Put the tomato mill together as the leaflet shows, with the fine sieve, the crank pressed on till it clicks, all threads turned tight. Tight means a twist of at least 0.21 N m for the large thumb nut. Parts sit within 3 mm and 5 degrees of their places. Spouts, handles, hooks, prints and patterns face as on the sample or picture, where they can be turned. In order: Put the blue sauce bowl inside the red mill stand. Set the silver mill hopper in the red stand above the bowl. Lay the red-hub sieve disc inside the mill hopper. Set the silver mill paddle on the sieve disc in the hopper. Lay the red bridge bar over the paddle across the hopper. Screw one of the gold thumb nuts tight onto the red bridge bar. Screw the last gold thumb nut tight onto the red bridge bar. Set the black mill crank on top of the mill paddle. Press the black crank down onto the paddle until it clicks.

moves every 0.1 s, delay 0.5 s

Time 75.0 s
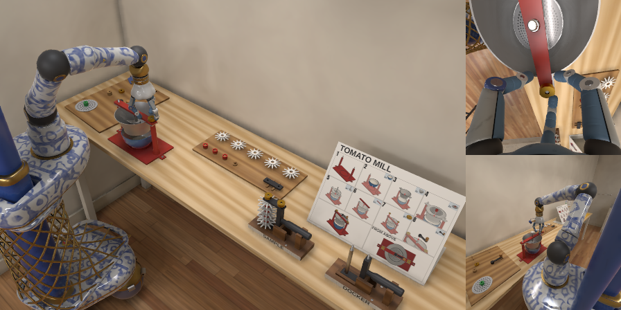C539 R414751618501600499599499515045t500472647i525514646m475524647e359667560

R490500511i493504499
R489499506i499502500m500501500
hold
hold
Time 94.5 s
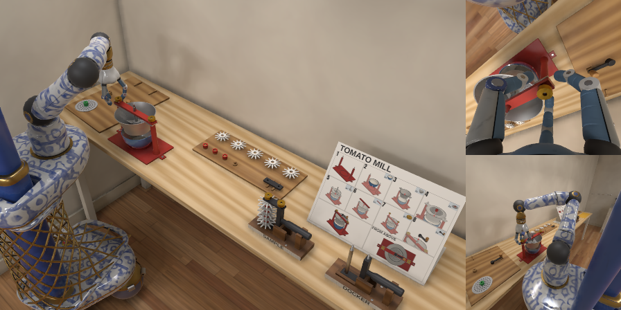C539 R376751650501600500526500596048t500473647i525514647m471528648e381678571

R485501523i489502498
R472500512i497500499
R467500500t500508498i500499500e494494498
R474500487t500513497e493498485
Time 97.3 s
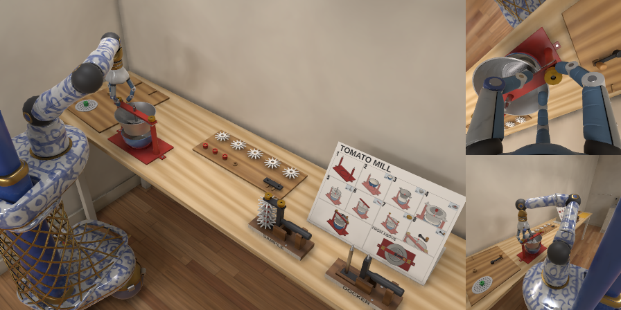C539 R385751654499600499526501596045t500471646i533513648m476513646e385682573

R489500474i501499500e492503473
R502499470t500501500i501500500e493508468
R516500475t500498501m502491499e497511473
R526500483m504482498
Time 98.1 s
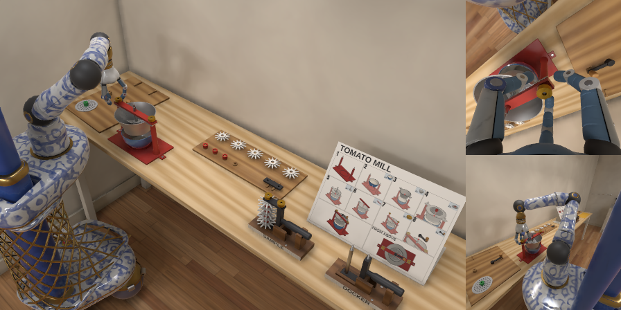C539 R377751649501600500526500596045t500473646i524514647m471523648e382681568

Ri483499498m499502501
Ri482498497
Ri482497496
Ri484495496
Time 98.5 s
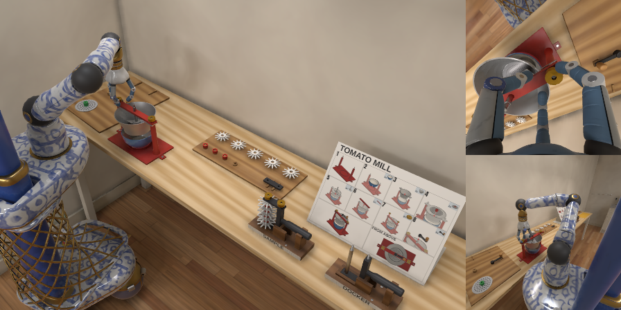C539 R386751652499600499526501596048t500472647i539513648m476512646e384682571

R498500508i488494496e505501509
R494500522i494493497
R485500525i502496500
R475499516i508500502
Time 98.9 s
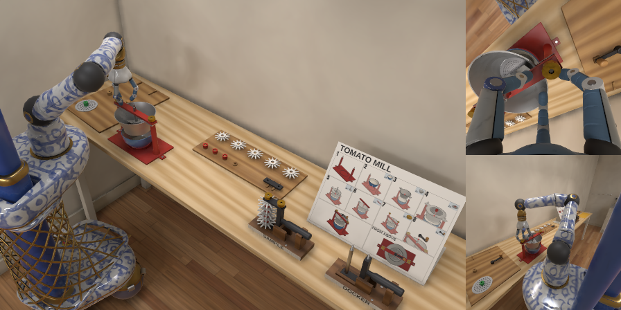C539 R387751652500600499527501596043t500472647i525519647m475514647e384682571

R468499503t500507498i509501503
R470500491t500513497i507502502e494497489
R485500477t500510497i504501501e494504476
R499500469t500502500
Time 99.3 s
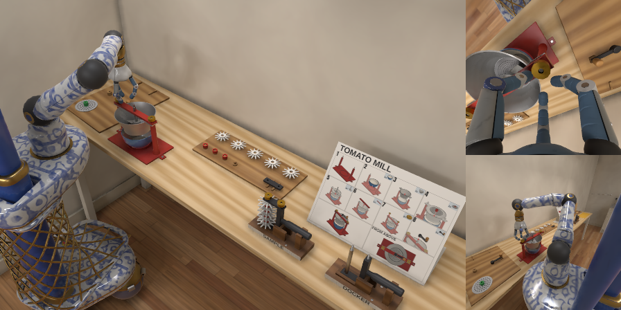C539 R385751658501600498527501596039t500465648i515513644m475514647e386680578

R513500473t500499500m501495499
R524500480t500498501m501484499
R527500496m505483497e505508496
R526500513m502494499e511506512
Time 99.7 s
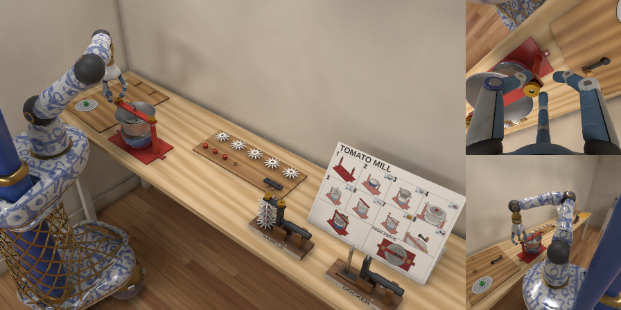C539 R374751655501600500526500596042t500473646i523514646m476521647e384679575

R517500525i496502500m500499500e512500524
R506501530i488505499m500502501
R490501525i486501498
R475499516i495501499m500501500
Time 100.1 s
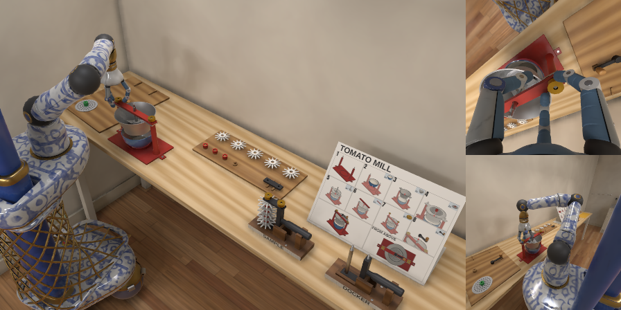C539 R382751648500600500527500596043t500472646i529511647m475514647e383682567

R467499504i499501500e496494503
R470500492t500512497
R485500477t500509498
R498500469t500502499
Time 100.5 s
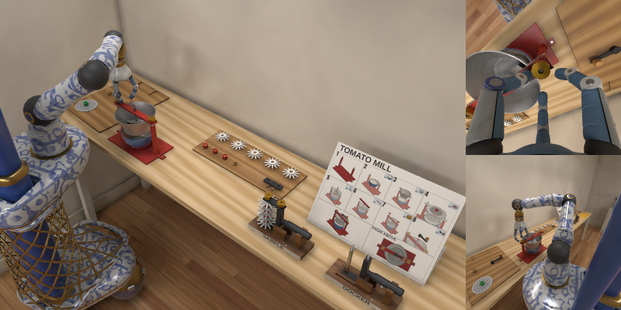C539 R385751658500600498527502596044t500467648i526513647m475514647e387681578

R513500473t500499500m501495499e496511471
R524500480m501483499e501513480
R527500496m505483498
R526500513m502494499
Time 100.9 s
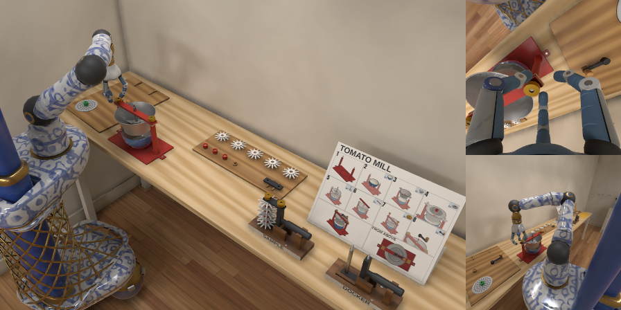C539 R374751657501600499527501596041t500472646i524514647m475516647e385679578

R517500525i496502500m501500500
R506500531i488505499m500502500e510497530
R490501526i485502498e506495526
R475500516i495502499e500492517
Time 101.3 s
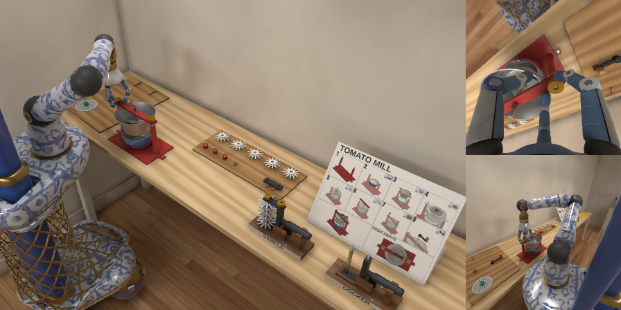C539 R381751647500600500527500596042t500472646i526513647m474516647e383683567

R467500503i499502500e496492503
R467500492t500513498e493495490
R484500477t500511498
R499500470t500502500
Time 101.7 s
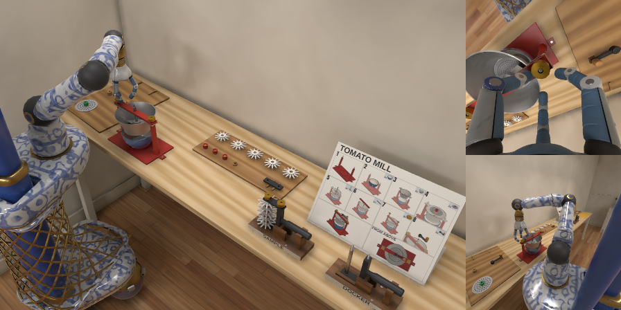C539 R385751658500600498527502596044t500466647i526513647m476514646e387682578

R512500473m501495500
R523500480m500484499e499512479
R527500494t500498500m502480498e505510495
R526500513t500499500m502493499e509503512
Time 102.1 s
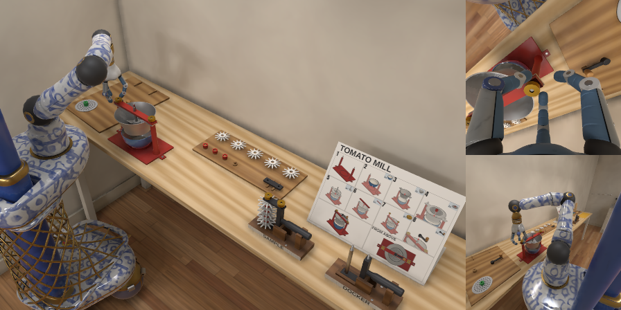C539 R374751657501600499526501596041t500472646i524514646m475516647e386680578

R514500523i495501499m500499500e509497522
R499500525i488509500m500502501e506494524
R490500514i484511499e501494514
R485500498
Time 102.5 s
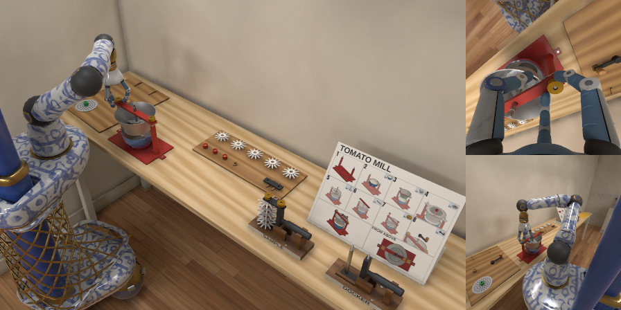C539 R382751648500600500526500596043t500472647i530512647m475514646e384684567

R489500492i499501500
R496500496
Ri502499501
Ri501499500
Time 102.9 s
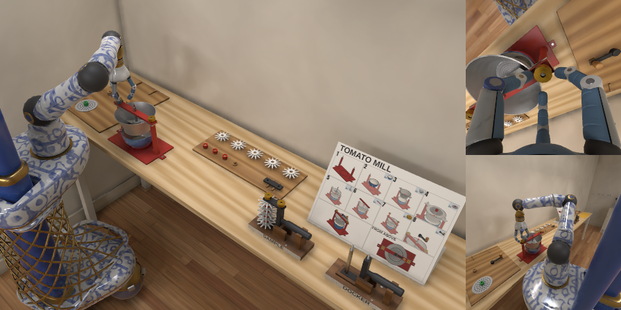C539 R383751656500600499527501596042t500470647i525514647m475514647e387683575

hold
hold
hold
R499501499500502500500t500504500i497498500m504498500
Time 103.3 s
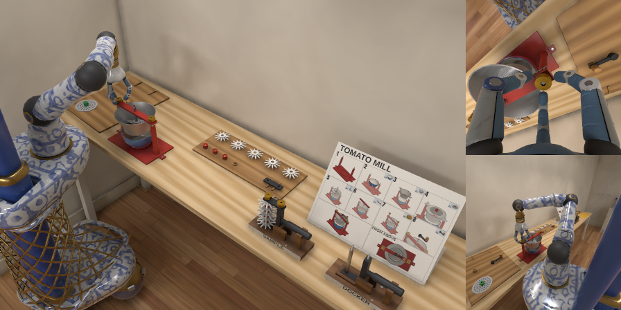C539 R380751654500600499527501596041t500471647i525514647m475514647e385682573

R499502499500503500500t500505500i496498500m505497500
R500501499500504500500t500505500i496498500m505497500
R500500500500505500500t500505500i496498500m505497500
R500500500500506500500t500505500i496498500m505497500
R500500500500510500500t500505500i496498500m505497499
R500500499500518500500t500505500i496498500m501500499e494493500
R500500499500527500500t500502499i497498499m504497498
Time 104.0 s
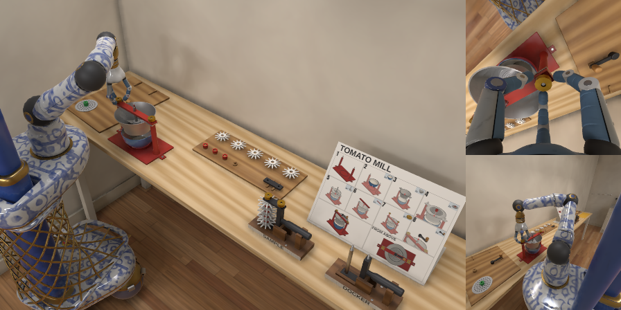C539 R380752654500600499530501595034t500475647i522513647m479512647e385681573

R500500499500538500500t500506497i491495496m510492495
R500500500501545500500t500508496i487493493m514489493e479477504
R500500500501543499500t500509496i486494493
R500499500500537500500t500508496i486497493m511492494e481482505
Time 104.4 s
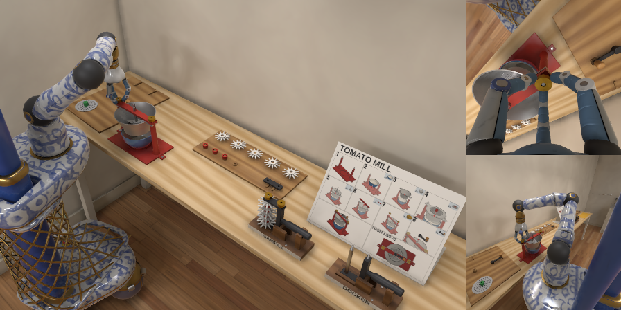C539 R380752654500600499539501592026t500480647i519511647m482511648e384680573

R500499500500528500500t500509496i484500494m510489494
R500499500500519500500t500509496i482501494m511485493
R500499499500510500500t500510495i480502492m511483491
Rt500511495i479503492m512481491
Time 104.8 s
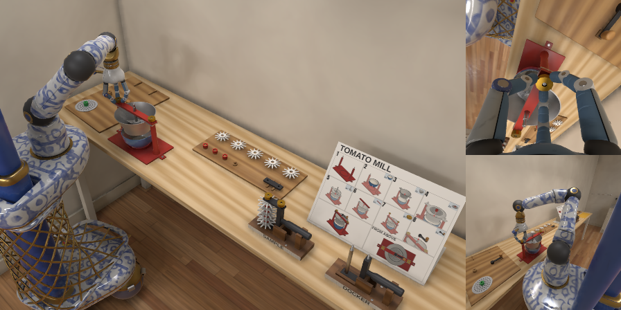C539 R380752653500600499580501560024t500481646i519508647m484510647e377672574

R501499499i479504492m511480491
Ri478505492m510479491
R501499499500502500500
R501499499500511499500i478506492m510478490e496497500
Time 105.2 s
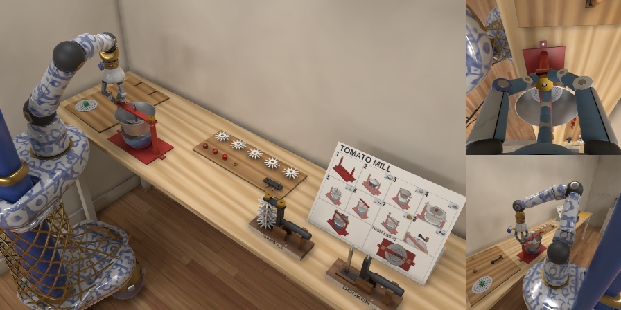C539 R380752654500600499598500522023t500482646i520504646m486514646e370666577

R501499499500520499500
R501499498500525500500
R501499498501525500500
R501500498500516500500
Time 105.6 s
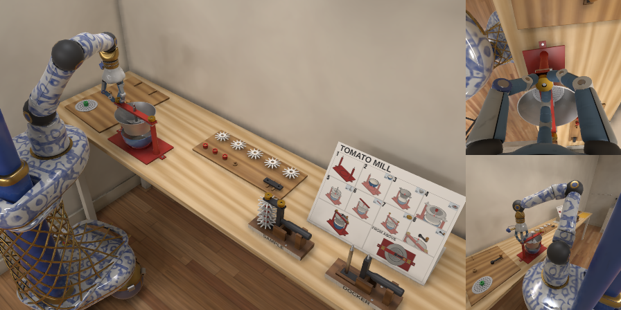C539 R380752654500600499598500519022t500482646i519504646m486514646e370665577

R501500498500506500500
hold
hold
R501499498500499500500t500506498i489502497m507490496
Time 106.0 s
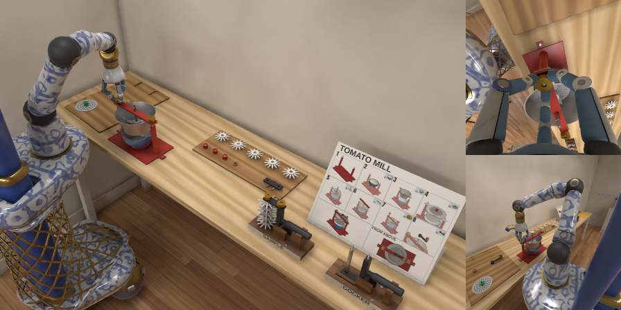C539 R380752654500600499600500490022t500482646i519504646m485513646e364661579

R501499498500497500500t500499500i499500500m501500500
R500500498500494500500i501501500m499500500e506504497
R500500499499491500500t500499500i501502500m498501500
R500500500499489500500t500498500m497500500
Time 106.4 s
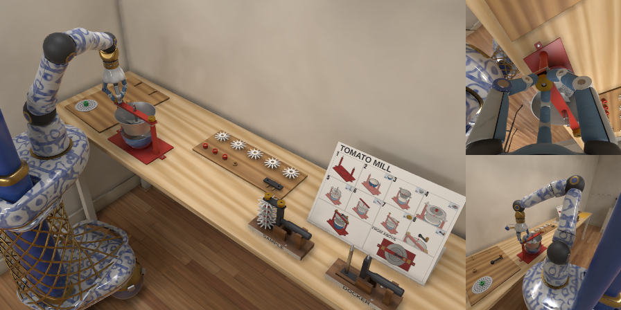C539 R380752654500600500598500482023t500482646i520504646m485514646e363661580

R500499500500488500500t500501500i498501500m500499500
R500493501t500495500i502504500m495502500
R500487503500500500500t500494500i504507500m493501500
R497481511500506500500i504510500e496496507
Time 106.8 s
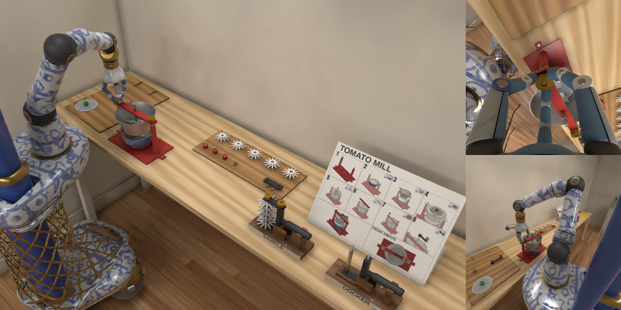C539 R380752654500600500599500488026t500480646i522503646m485515647e365662579

R495479521500510500500t500496500i501507500m495499500e495493516
R492488534500513500500e495490533
R489500545500514500500e498490546
R488511550500515499500e503496551
